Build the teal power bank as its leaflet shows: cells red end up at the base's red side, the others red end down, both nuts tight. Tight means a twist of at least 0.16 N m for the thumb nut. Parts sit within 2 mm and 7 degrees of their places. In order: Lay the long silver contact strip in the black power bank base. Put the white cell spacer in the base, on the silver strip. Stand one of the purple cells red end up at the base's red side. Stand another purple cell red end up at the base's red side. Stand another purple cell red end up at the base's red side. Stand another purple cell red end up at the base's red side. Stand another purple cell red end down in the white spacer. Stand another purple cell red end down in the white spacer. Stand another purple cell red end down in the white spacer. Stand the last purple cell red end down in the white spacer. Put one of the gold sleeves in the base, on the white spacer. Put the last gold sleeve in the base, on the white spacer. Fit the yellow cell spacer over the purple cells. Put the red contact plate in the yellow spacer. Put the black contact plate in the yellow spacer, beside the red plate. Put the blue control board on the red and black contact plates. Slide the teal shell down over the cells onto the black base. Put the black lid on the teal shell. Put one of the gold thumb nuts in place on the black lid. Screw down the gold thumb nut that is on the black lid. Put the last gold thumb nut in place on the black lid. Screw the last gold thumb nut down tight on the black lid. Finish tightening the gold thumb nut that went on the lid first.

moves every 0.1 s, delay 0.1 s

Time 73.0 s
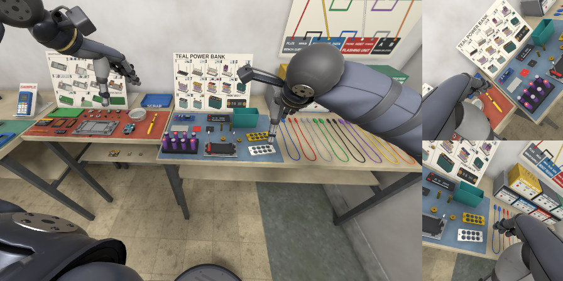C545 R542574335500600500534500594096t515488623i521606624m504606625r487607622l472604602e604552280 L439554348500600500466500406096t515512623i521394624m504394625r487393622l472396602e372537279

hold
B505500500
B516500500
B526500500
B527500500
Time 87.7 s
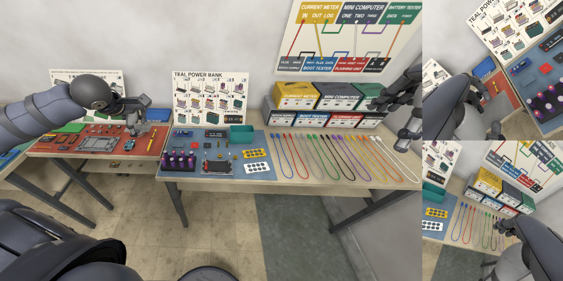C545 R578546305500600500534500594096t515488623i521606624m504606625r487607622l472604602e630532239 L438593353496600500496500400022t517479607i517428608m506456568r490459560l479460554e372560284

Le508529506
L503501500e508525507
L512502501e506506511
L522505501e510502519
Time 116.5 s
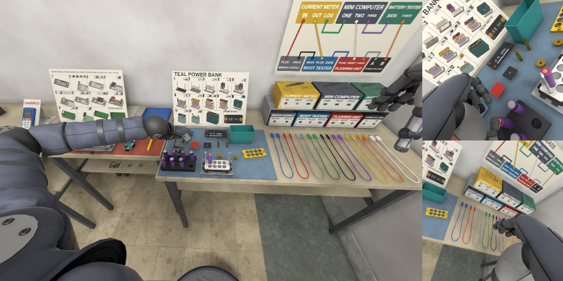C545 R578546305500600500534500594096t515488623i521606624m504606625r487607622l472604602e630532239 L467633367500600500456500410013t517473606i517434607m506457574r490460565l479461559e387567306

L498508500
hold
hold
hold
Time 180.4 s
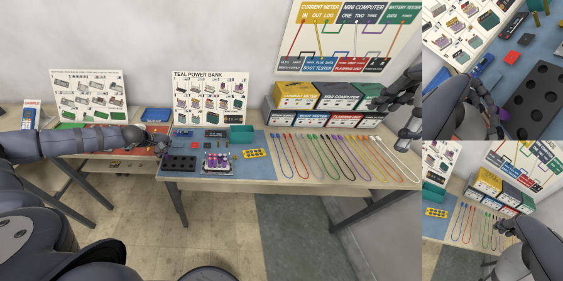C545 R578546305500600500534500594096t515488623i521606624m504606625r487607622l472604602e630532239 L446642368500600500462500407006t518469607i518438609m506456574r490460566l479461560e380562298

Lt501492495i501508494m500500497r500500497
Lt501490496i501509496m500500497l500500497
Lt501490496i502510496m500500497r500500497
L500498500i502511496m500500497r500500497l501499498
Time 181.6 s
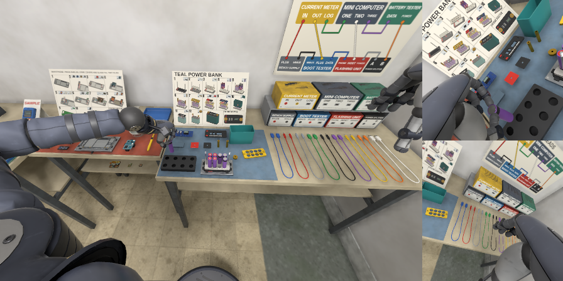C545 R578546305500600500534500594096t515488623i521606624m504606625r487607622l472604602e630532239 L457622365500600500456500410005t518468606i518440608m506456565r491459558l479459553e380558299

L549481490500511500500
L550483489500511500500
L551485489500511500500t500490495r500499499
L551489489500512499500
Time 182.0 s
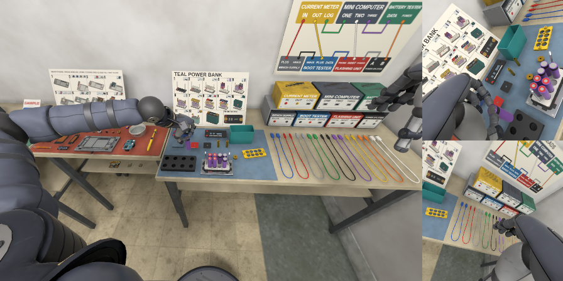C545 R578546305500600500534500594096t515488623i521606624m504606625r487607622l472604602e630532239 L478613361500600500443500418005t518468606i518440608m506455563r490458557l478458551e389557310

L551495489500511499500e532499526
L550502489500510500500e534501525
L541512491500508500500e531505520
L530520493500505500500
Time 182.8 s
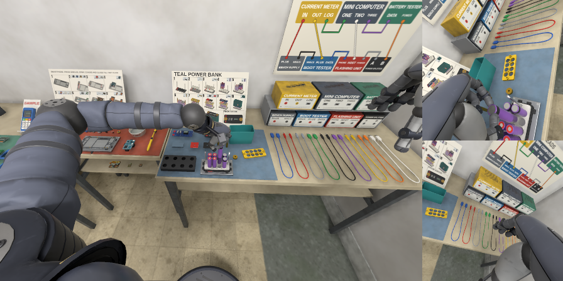C545 R578546305500600500534500594096t515488623i521606624m504606625r487607622l472604602e630532238 L508619354500600500426500432005t518468606i518440608m506455563r490458556l478458551e410562325

hold
hold
L500502499501500499500
L499505499502500498500
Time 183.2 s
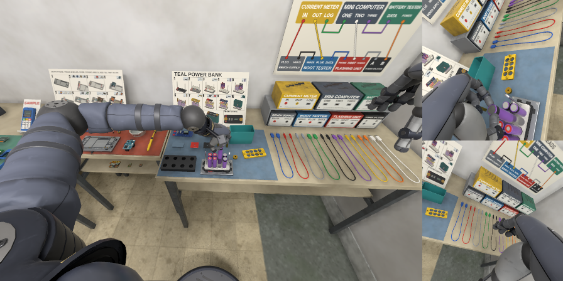C545 R578546305500600500534500594096t515488623i521606624m504606625r487607622l472604602e630532239 L508620354501600500426500432005t518468606i518440608m506455563r490458556l478458551e410562325

L499512499
L500518499
L500523500
L500524500
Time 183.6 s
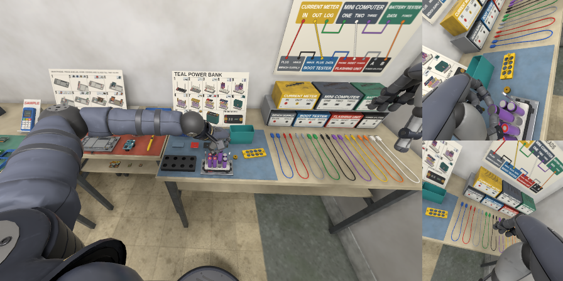C545 R578546305500600500534500594096t515488623i521606624m504606625r487607622l472604602e630532239 L508624354502600502426503432005t518468606i518440608m506455563r490458556l478458551e410565325

L500520500
L500513499
L500506499
hold
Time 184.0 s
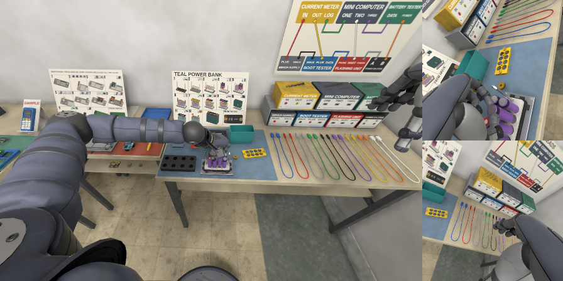C545 R578546305500600500534500594096t515488623i521606624m504606625r487607622l472604602e630532238 L508633354502600501426503432005t518468606i518440608m506455563r490458556l478458551e411569324

L500500500
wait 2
L499502500
L499504500500500499500
L499505500e501500500
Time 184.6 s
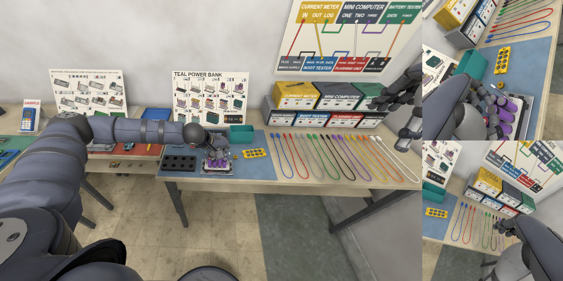C545 R578546305500600500534500594096t515488623i521606624m504606625r487607622l472604602e630532239 L508634354502600502426503432005t518468606i518440608m506455563r490458556l478458551e411569324

L500505500
L501505500
L500506500
hold
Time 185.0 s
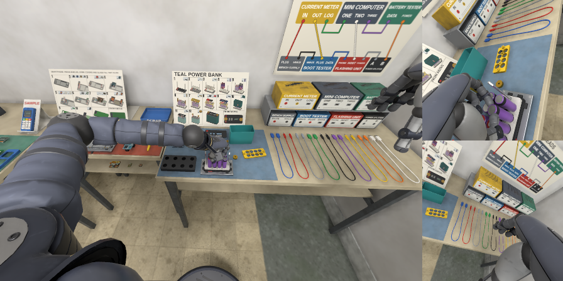C545 R578546305500600500534500594096t515488623i521606624m504606625r487607622l472604602e630532239 L508636354503600502426503432005t518468606i518440608m506455563r490458556l478458551e411570324

hold
Lt501492496i502509496
Lt500497499i500503499
Lt500501500i500499500
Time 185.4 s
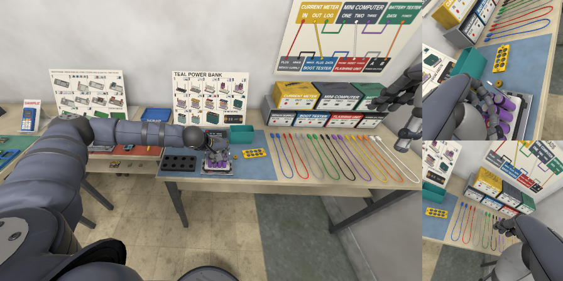C545 R578546305500600500534500594096t515488623i521606624m504606625r487607622l472604602e630532239 L508637354503600502426504432005t518468606i518440608m506455563r490458556l478458551e411570324

Lt500503500i500498500
Lt500504501i500497500
Li500497500
L500501500t500501499i499497500
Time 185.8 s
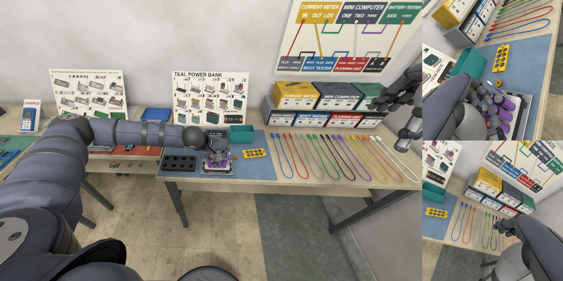C545 R578546305500600500534500594096t515488623i521606624m504606625r487607622l472604602e630532239 L508637354503600502426504432009t518471607i518438608m506455563r490458556l478458551e411570324

Lt500500499
Li499498501
hold
Li500498501
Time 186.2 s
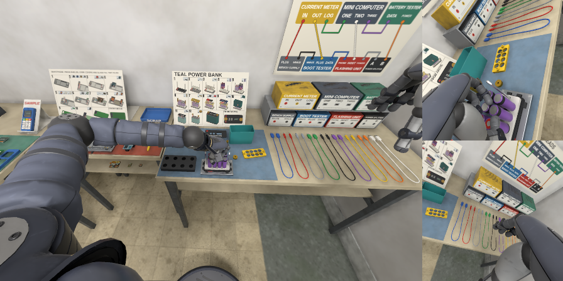C545 R578546305500600500534500594096t515488623i521606624m504606625r487607622l472604602e630532239 L508637354503600502426504432011t518472606i518436607m506455563r490458556l478458551e411570324

hold
hold
L500492500i499498501
L500482502500499500500i499499500m500501511r500502510l501503509
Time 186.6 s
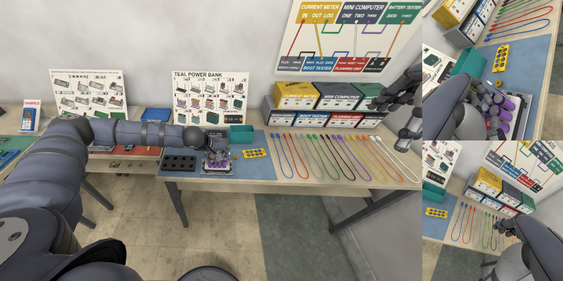C545 R578546305500600500534500594096t515488623i521606624m504606625r487607622l472604602e630532239 L508636354503600502426503432012t518472606i518435608m506455563r490458556l478458551e410570324

L501478509500497500500t499497499i500503498r500502509l501502508
L501482518500495500500t500494498i501507497m500500506r500501505l500501505
L501495532500490501500t500498499i501502499m500500503r500500503l500500502
L500509543499485501500t500501501i500499501m500500502e520502509
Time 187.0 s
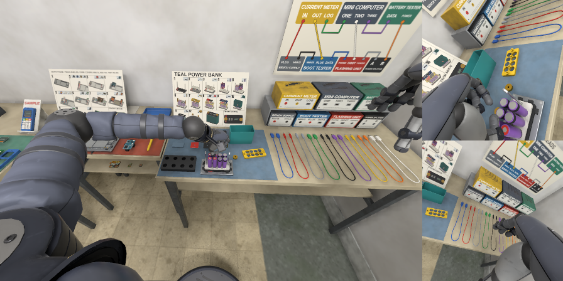C545 R578546305500600500534500594096t515488623i521606624m504606625r487607622l472604602e630532239 L508629360503600502431503428006t518468605i518438606m506456572r490460564l479461558e411567325

L500517548499482501500m500500502e525505510
L500518548499482501500l500500501
L500518544500484501500
L500516538500486501500
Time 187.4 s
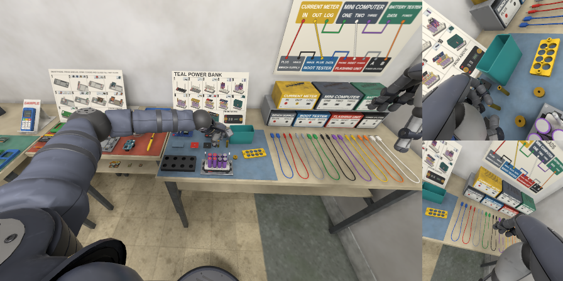C545 R578546305500600500534500594096t515488623i521606624m504606625r487607622l472604602e630532238 L508636379501600500451500413009t517470606i518436608m506457574r490460566l479461559e420569328

L500512528500490501500
L501507517501494500500
L500503508
hold
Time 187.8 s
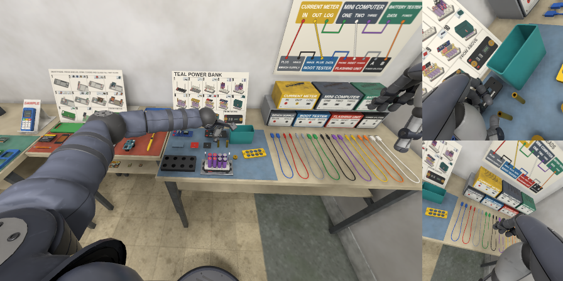C545 R578546305500600500534500594096t515488623i521606624m504606625r487607622l472604602e630532238 L508640390500600500462500408009t517470606i518436608m506456574r490460566l479461560e428573330

hold
hold
L500507500
L500513500
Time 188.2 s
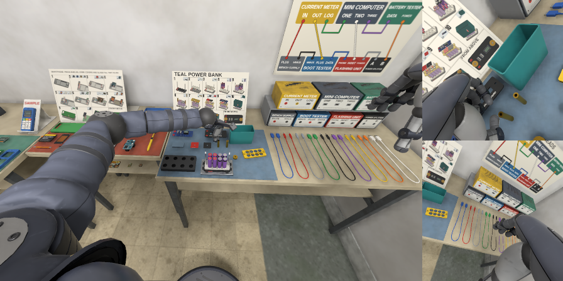C545 R578546305500600500534500594096t515488623i521606624m504606625r487607622l472604602e630532239 L508640390501600501462501408009t517470606i518436608m506456574r490460566l479461560e429573330

L500515499
L500512500500500501500
L500510500
L500508500
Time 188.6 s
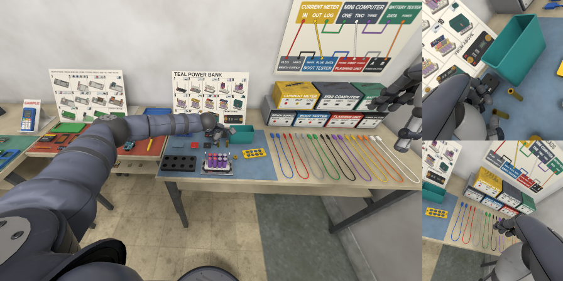C545 R578546305500600500534500594096t515488623i521606624m504606625r487607622l472604602e630532239 L508646390500600500462500408009t517470606i518436608m506456574r490460566l479461560e430576330

L500505500
hold
hold
Lt500496500i500504500
Lt500495500i500505500
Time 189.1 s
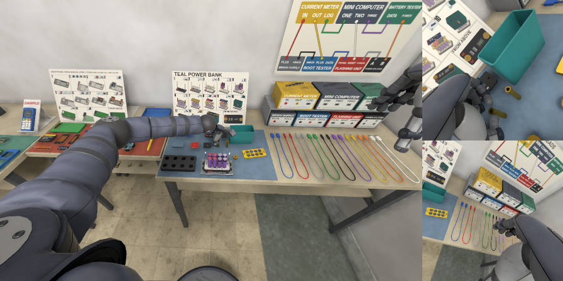C545 R578546305500600500534500594096t515488623i521606624m504606625r487607622l472604602e630532239 L508648390499600500462500407009t517470606i518436608m506456574r490460566l479461560e431577330

hold
Lt500497500i501505500
Li501505500
Li501505500
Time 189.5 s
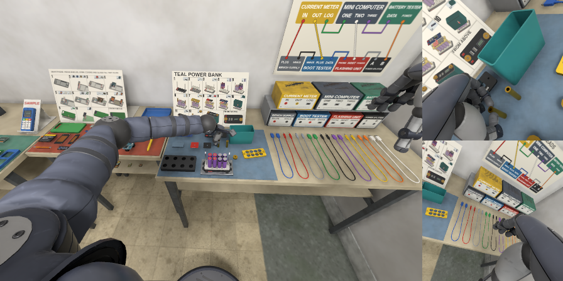C545 R578546305500600500534500594096t515488623i521606624m504606625r487607622l472604602e630532239 L508648390499600500462500408002t518466607i518441608m506456574r490460566l479461560e431577330

Lt500501499i500501499
Lt500498498i500502498m500500498r500500498l500500498
Lt501495496i501504497m500500497r500500497l501500497
Lm500500497
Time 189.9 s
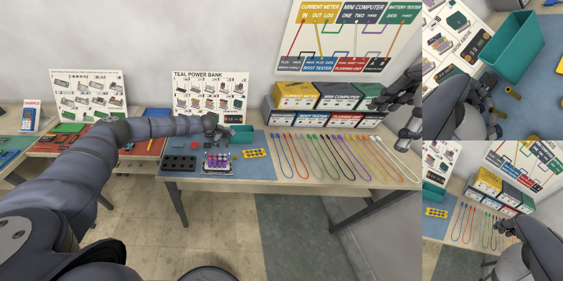C545 R578546305500600500534500594096t515488623i521606624m504606625r487607622l472604602e630532239 L508648390499600500462500408001t517466606i519444608m506456574r490460566l479461559e431577330

Lt501494498i501506498m500500497r500500497l501499497
Lm500500497r500500497
Lm500500497l500500498
Li501506497m500500497r500500497l500500498
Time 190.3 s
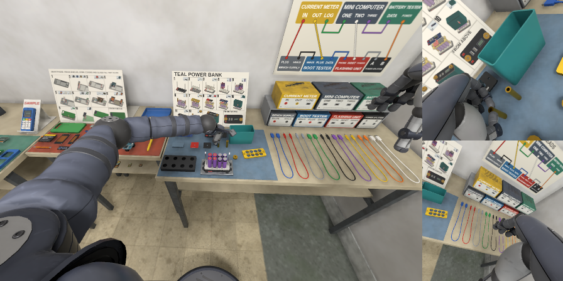C545 R578546305500600500534500594096t515488623i521606624m504606625r487607622l472604602e630532239 L508648390499600500462500407000t518465606i519444608m507456569r490460561l479460555e431577330

Lm500500497l500500498
L500499500
L500490499m500500497r500499498l500499498e498492502
L499479498e494487502
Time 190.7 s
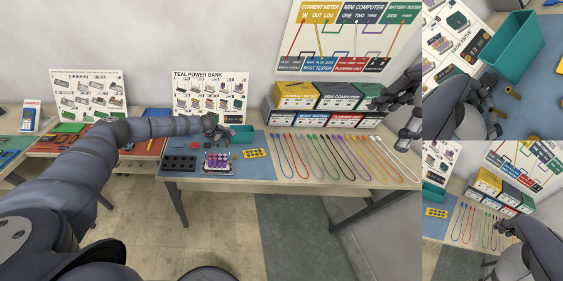C545 R578546305500600500534500594096t515488623i521606624m504606625r487607622l472604602e630532239 L508648390499600500462500407000t518465606i519444608m507456566r490460559l479460553e431577330

L496465493500498500500e488483501
L493457485499496500500m500499498r499499498l500499499e481480499
L488460473500492500500e477482497
L483468462500488500500e474486494
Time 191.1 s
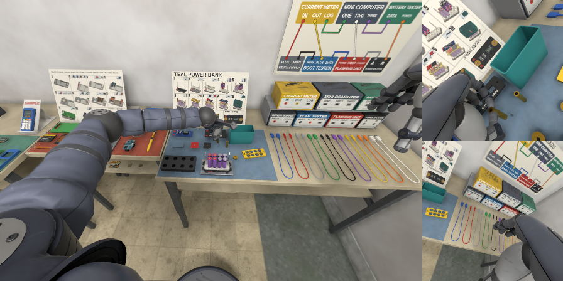C545 R578546305500600500534500594096t515488623i521606624m504606625r487607622l472604602e630532238 L506635387500600500465500406000t518465606i519444608m507456564r490459557l479459552e426570330

L480474456499486500500r500498499e474491492
L479477455499485500500e480491493
L480481458499486500500
L483483463500489501500
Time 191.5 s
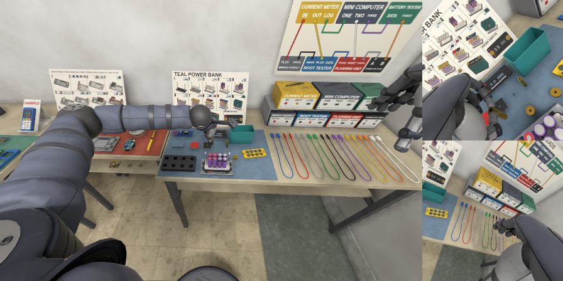C545 R578546305500600500534500594096t515488623i521606624m504606625r487607622l472604602e630532239 L498622368501600501486501401000t518465606i519444608m507455562r490457556l478458551e413565326

L488488473499492501500
L492493483499495501500
L496498492
hold
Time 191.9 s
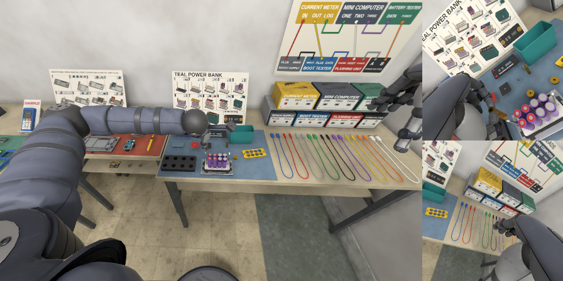C545 R578546305500600500534500594096t515488623i521606624m504606625r487607622l472604602e630532239 L493617357500600501496501400000t518465606i519444608m507455562r490457556l478458551e411564325

hold
hold
hold
L500502500503500500500
L499504499506500499500
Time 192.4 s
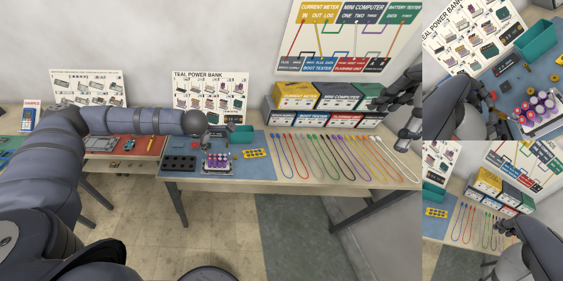C545 R578546305500600500534500594096t515488623i521606624m504606625r487607622l472604602e630532239 L493617357500600500496500400000t518465606i519444608m507455562r490457556l478458551e411564325

L499506499505500499500
L499506499503500500500
L500505499
L500504500
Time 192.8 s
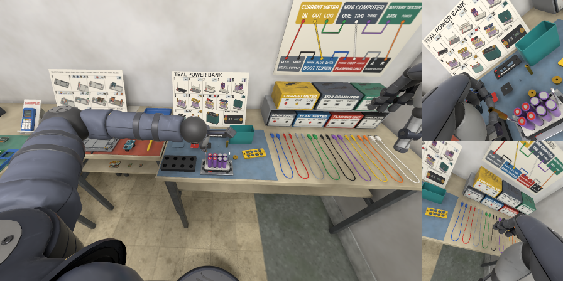C545 R578546305500600500534500594096t515488623i521606624m504606625r487607622l472604602e630532239 L493620357500600507496507400000t518465606i519444608m507455562r490457556l478458551e411566325

hold
L500501500
hold
hold
L500507500
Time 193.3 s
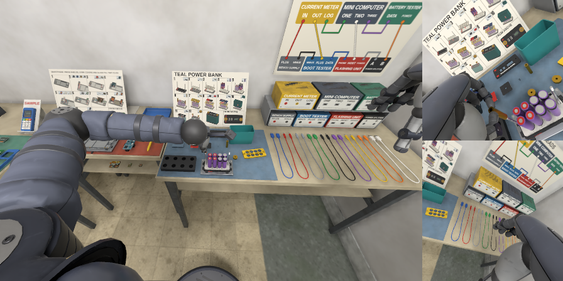C545 R578546305500600500534500594096t515488623i521606624m504606625r487607622l472604602e630532239 L493621357500600507496507400000t518465606i519444608m507455562r490457556l478458551e411566325

L500515500
L500521499e502506500
L500524500
L500526500
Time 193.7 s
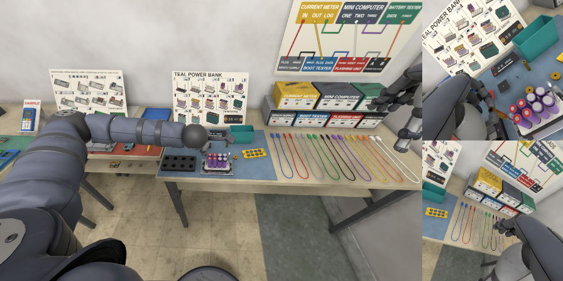C545 R578546305500600500534500594096t515488623i521606624m504606625r487607622l472604602e630532239 L493626357500600507496507400000t518465606i519444608m507455562r490457556l478458551e411568325

L500526500
L500523500501500499500
L500519500
L500513500
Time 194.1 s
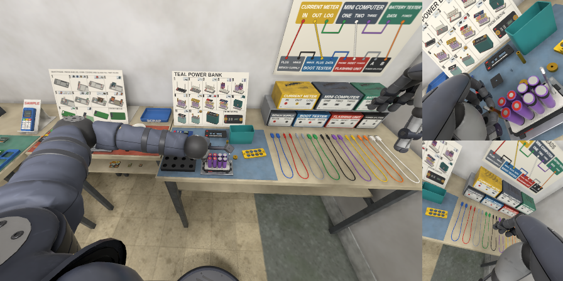C545 R578546305500600500534500594096t515488623i521606624m504606625r487607622l472604602e630532239 L493637357500600507496507400000t518465606i519444608m507455562r490457556l478458551e412573324

L500507500
hold
hold
hold
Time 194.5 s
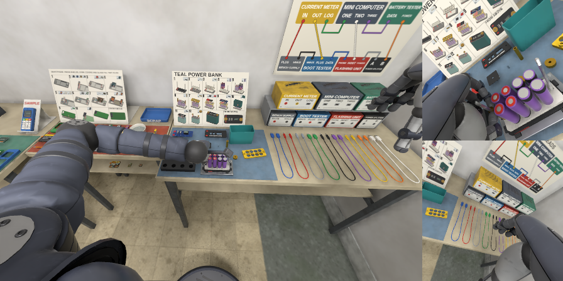C545 R578546305500600500534500594096t515488623i521606624m504606625r487607622l472604602e630532239 L493641357501600508496508400000t518465606i519444608m507455562r490457556l478458551e412575324

L500500500t500497499i500503498
Lt499500500i500501500
Lt500502500i500498500
Lt500503501i500497500
Lt501503500i500496500
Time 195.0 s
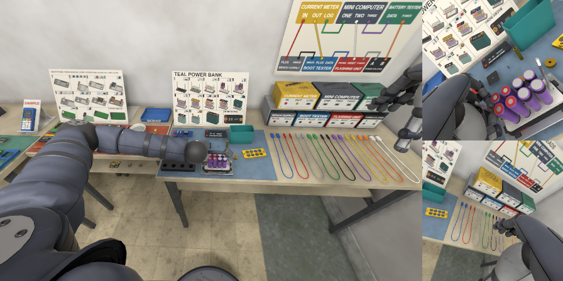C545 R578546305500600500534500594096t515488623i521606624m504606625r487607622l472604602e630532239 L493641357501600508496508400002t517466606i519444608m507455562r490457556l478458551e412575324

hold
Lt500500499i499497500m500501505r500501502l501502502
Lt500499500m500502507r500502506l501502506
Lm500501509r500502504l500501504
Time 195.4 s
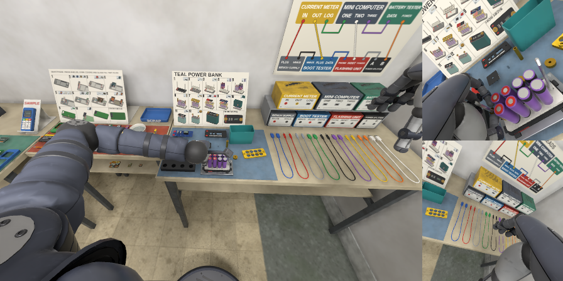C545 R578546305500600500534500594096t515488623i521606624m504606625r487607622l472604602e630532239 L493641357501600508496508400006t518469606i519439608m507456563r490457556l478459551e412575324

Lm500500506r500503504l500501503
Lm500499505r500502504l500500502
Lm500500502
Lm500500502
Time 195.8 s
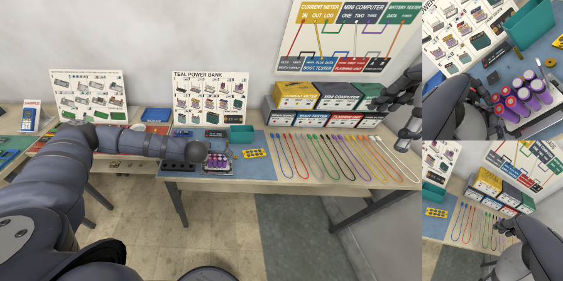C545 R578546305500600500534500594096t515488623i521606624m504606625r487607622l472604602e630532239 L493641357501600508496508400006t518468607i518438608m507457573r490461563l478461557e412575324

L500494500r500500502l500500502
L500485500r500499501e499490502
L500471500t500502500i500498500r500499501
L500457499r500499501l501500501
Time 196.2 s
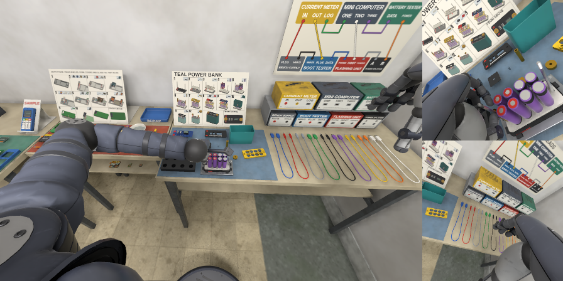C545 R578546305500600500534500594096t515488623i521606624m504606625r487607622l472604602e630532238 L493638357501600508496508400005t518468607i518438608m507457574r490461565l478461559e412573324

L500448499
L500448500e498475503
L503457504499499501500
L509472511499498501500
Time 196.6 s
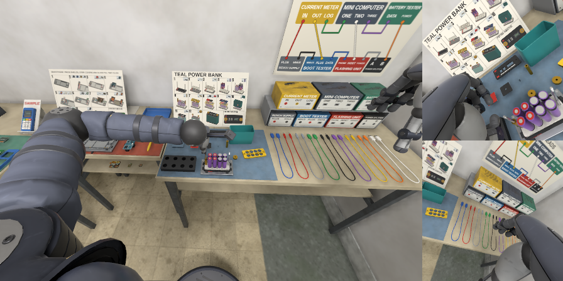C545 R578546305500600500534500594096t515488623i521606624m504606625r487607622l472604602e630532239 L493618357501600508496508400008t518470607i518436608m507457574r490460566l479461559e410564325

L516492520498496500500
L523511529498494500500
L527525533498492500500
L528533533498492500500e540514511
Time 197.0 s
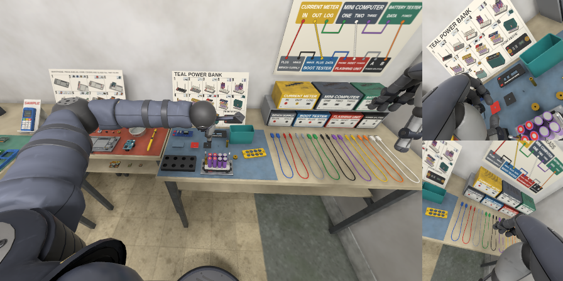C545 R578546305500600500534500594096t515488623i521606624m504606625r487607622l472604602e630532239 L499612365500600505502505400008t518470607i518436608m507457574r490460566l479461559e418562329

L527537533498492500500e540515508
L526538532499491499500e541518505
L525537530499492499500e541519502
L523535528499493500500e542517500
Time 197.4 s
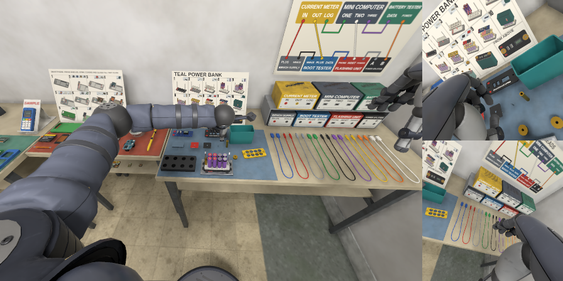C545 R578546305500600500534500594096t515488623i521606624m504606625r487607622l472604602e630532239 L510627379500600501514501401008t518470607i518436608m507457574r490460566l479461559e436569333

L518529523500495500500
L512520515500497500500
L506511508
L502504503
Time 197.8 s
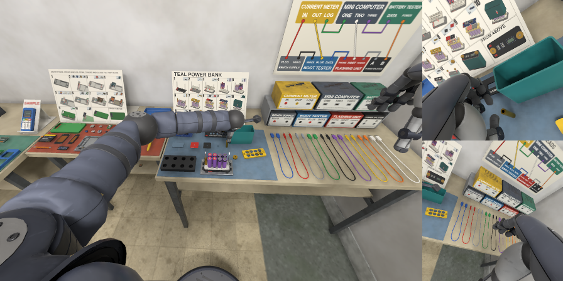C545 R578546305500600500534500594096t515488623i521606624m504606625r487607622l472604602e629532238 L518640389499600499522499402008t518470607i518436608m507457574r490460566l479461559e451575332

hold
hold
hold
L500506500
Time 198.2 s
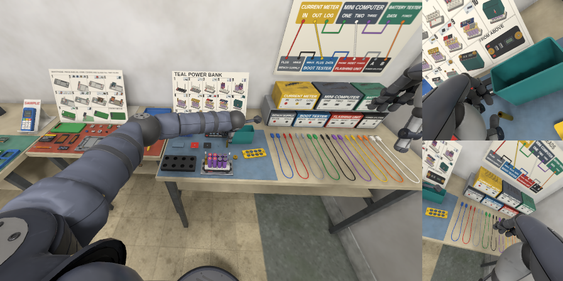C545 R578546305500600500534500594096t515488623i521606624m504606625r487607622l472604602e630532239 L519641389500600500522500402008t518470607i518436608m507457574r490460566l479461559e452576332

L500512500
L500514500
L500512500501500499500
L500511500
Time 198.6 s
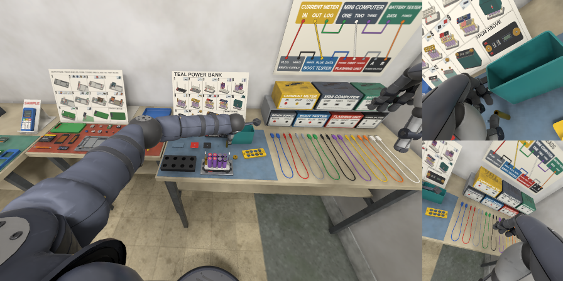C545 R578546305500600500534500594096t515488623i521606624m504606625r487607622l472604602e630532239 L519645390500600500522500402008t518470607i518436608m507457574r490460566l479461559e453578331

L499509500
hold
hold
Lt500496500i501505500
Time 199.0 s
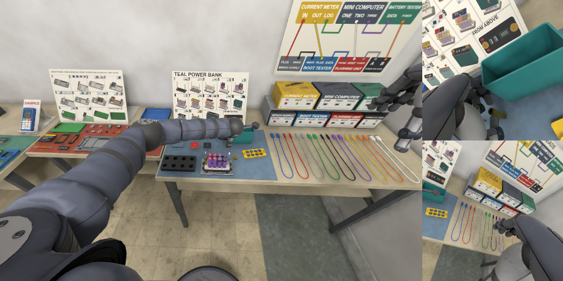C545 R578546305500600500534500594096t515488623i521606624m504606625r487607622l472604602e630532239 L519648390500600500522500402008t518470607i518436608m507457574r490460566l479461559e453580331

L500500500t500495500
Li501506500
Li500506500
Li500506500
